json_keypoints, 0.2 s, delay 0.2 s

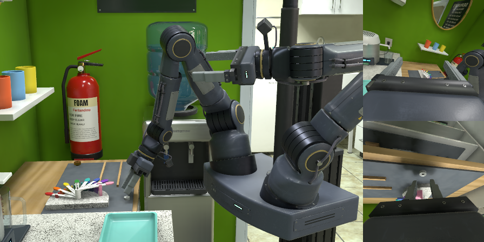R 412 -263 50, 54 -7 -84, 13 99 0, 34. L 355 160 500, 69 -72 -7, -68 -68 29, 110. Base. Camera 834 985 600, -44 -87 -24, -89 45 0
{"right": {"points": [347.3, -254.9, 150.8, 408.5, -289.9, 50.0, 415.4, -236.6, 50.0]}, "left": {"points": [272.1, 246.3, 508.2, 311.3, 116.0, 518.7, 399.1, 204.2, 481.0]}, "base": [0.0, 0.0, 0.000]}

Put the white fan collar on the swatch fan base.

{"right": {"points": [348.1, -255.0, 126.0, 409.2, -290.0, 25.2, 416.1, -236.8, 25.1]}, "left": {"points": [273.0, 246.7, 507.8, 312.2, 116.4, 518.3, 399.9, 204.6, 480.7]}, "base": [0.2, -0.1, 0.000]}
